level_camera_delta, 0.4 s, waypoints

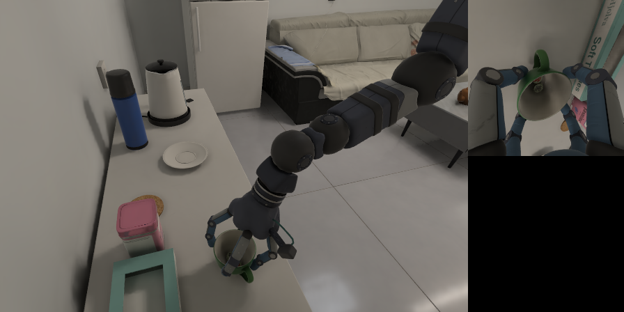R 3 472 280, -39 90 -20, -89 -31 33, 79, tips 0 -50 146, 47 0 146, -1 45 146, -48 0 146. Base. Camera 522, 1 61 79, 100 -1 0

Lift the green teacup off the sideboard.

R506453503497500506485t500515497i479500495m500481496r524499494 B500500500
